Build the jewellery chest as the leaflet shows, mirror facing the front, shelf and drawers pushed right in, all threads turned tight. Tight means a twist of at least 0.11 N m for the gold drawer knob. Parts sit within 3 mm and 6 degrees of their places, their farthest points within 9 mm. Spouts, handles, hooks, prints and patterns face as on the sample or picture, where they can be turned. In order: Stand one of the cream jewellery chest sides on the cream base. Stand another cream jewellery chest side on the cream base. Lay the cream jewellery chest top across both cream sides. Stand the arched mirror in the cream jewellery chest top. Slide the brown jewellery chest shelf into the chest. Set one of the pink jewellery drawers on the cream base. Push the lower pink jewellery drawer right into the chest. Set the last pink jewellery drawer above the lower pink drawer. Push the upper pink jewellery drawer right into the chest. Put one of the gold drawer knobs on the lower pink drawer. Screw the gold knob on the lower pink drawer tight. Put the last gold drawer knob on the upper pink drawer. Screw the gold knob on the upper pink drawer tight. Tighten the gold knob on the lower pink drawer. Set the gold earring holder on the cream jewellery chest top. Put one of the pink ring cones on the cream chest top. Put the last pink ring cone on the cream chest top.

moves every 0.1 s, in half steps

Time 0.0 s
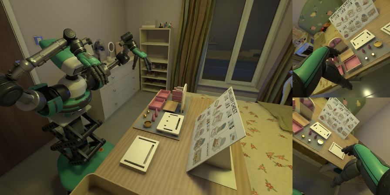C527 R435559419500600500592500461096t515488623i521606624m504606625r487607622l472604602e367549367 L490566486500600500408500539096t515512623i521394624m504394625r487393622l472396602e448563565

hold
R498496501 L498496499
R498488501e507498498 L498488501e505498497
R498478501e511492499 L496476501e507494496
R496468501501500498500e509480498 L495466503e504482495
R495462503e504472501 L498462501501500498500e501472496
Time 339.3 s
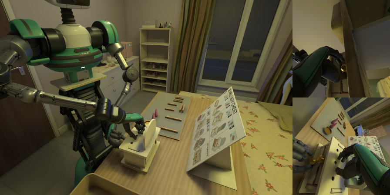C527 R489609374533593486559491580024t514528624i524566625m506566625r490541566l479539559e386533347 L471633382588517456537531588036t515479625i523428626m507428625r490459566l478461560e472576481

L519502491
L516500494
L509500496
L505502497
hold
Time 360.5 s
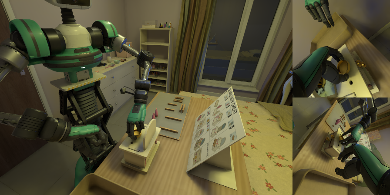C527 R457594337539591484553491584024t515527625i523566625m506566625r490541566l479539559e352556355 L485609376510599496538500592045t515485625i524425625m506425625r490457556l478458551e498549483

Lt500502500i500498500m500498500
Lt500505500i500494500m500493500r500501501l500501501
Lt500503500r500501502l500501504
Lt500501500i500496500r500502506l500501503
Lr500501504l501501505
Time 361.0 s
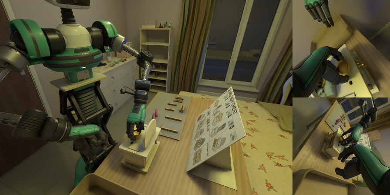C527 R457594337539591484553491584024t515527625i523566625m506566625r490541566l479539559e352556355 L485609376510599496538500592055t515489625i524419625m506418625r490459560l478460554e498549483

Li500499500l501501504
Lr500500502l501501504
L500498500
L500494500r500500502
L500488500r500500502l500500501
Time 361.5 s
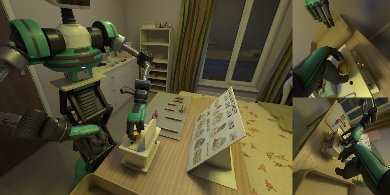C527 R457594337539591484553491584024t515527625i523566625m506566625r490541566l479539559e352556355 L485608376510599496538500592055t515488625i524419625m506418625r490459563l479461559e498549483

L499482502r500500502
L499480502r500500502
L500482500
L500488500r500501501
L500492500
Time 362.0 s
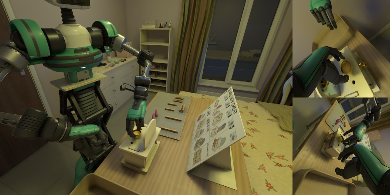C527 R457594337539591484553491584024t515527625i523566625m506566625r490541566l479539559e352556355 L485605377510599496538500592055t515488625i524418625m506418625r490460566l479461560e499547483

hold
hold
hold
Lt500494500i500506500m500506500
Lt500489500i500511500m500511500
Lt500488500i500512500m500512500
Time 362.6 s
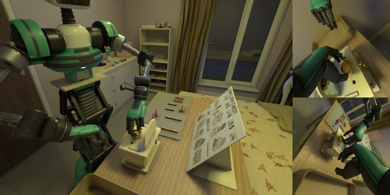C527 R457594337539591484553491584024t515527625i523566625m506566625r490541566l479539559e352556355 L485604376510599496538500592040t515481625i524426625m506426625r490460566l479461560e499547483

Lt500489500i500512500m500512500
L500500500t500489500i500512500m500512500
Lt500489500i500510500m500506500
Lt500495500i500505500m500506500
Lt500495500i500503500
